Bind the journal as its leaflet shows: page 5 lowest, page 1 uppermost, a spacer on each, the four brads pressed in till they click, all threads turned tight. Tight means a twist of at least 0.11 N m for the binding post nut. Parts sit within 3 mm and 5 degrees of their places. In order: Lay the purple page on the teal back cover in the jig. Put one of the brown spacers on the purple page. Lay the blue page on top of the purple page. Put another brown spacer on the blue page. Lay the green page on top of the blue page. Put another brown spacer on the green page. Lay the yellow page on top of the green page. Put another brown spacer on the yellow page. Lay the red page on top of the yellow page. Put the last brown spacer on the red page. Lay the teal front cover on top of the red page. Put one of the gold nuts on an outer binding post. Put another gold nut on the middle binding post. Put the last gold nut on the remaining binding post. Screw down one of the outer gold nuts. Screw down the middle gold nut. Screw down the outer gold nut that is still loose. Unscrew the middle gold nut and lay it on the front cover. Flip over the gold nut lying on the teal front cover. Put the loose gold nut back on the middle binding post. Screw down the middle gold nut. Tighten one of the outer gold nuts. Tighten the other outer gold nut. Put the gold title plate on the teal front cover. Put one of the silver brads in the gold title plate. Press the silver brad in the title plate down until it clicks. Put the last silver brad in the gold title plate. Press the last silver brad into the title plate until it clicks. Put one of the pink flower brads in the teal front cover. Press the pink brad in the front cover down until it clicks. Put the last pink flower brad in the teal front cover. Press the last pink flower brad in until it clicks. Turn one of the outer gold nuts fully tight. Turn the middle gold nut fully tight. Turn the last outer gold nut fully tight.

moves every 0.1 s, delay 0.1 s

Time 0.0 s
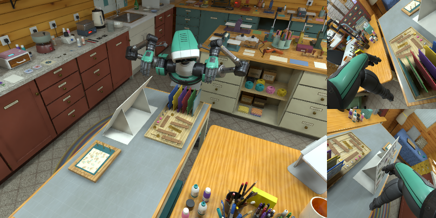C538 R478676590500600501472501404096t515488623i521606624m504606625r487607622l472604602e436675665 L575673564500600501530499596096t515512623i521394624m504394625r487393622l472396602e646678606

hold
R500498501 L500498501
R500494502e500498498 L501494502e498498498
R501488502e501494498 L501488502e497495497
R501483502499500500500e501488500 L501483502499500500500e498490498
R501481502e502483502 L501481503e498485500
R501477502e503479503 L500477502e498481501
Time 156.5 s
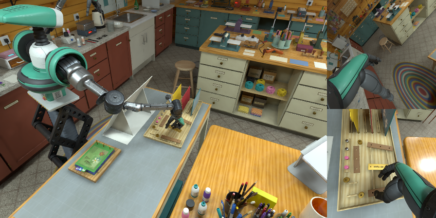C538 R512723496450587501573541554040t515520624i524574626m506574625r490540566l479539559e440654462 L376598659500600500435500424096t515512623i521394624m504394625r487393622l472396602e300610639

R503506491505485487500
R501505491505485487500
R501505492504485487500
R499506491504485487500
R498506491503485487500
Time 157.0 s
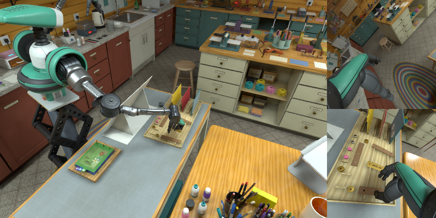C538 R515725491473596498561518577040t515520624i524574626m506574625r490540566l479539559e436655456 L376598659500600500435500424096t515512623i521394624m504394625r487393622l472396602e300610639

R497505491503485486500
R496505491503485486500
R495505491502486487500
R496504494501491492500
hold
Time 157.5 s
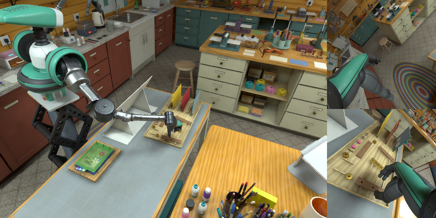C538 R514727486497600500542501591040t515520624i524574626m506574625r490540566l479539559e429659451 L376598659500600500435500424096t515512623i521394624m504394625r487393622l472396602e300610639

hold
R501501500500500500500
hold
hold
R500513502500499500500
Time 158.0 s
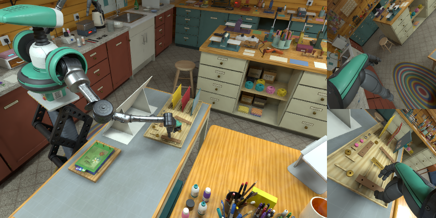C538 R514728486500600500539500592040t515520624i524574626m506574625r490540566l479539559e428659450 L376598659500600500435500424096t515512623i521394624m504394625r487393622l472396602e300610639

R501523504
R501526505500499500500
R502520503
R501516501
R500513500
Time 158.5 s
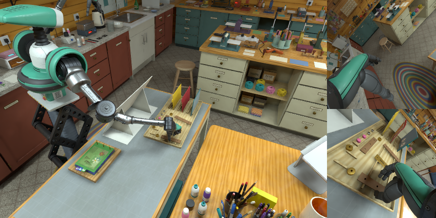C538 R515737487500600500538500593040t515520624i524574626m506574625r490540566l479539559e430663455 L376598659500600500435500424096t515512623i521394624m504394625r487393622l472396602e300610639

R499508500
hold
hold
Rt500503500i500497500m500497500
Rt500505500i500495500m500495500
Rt500505500
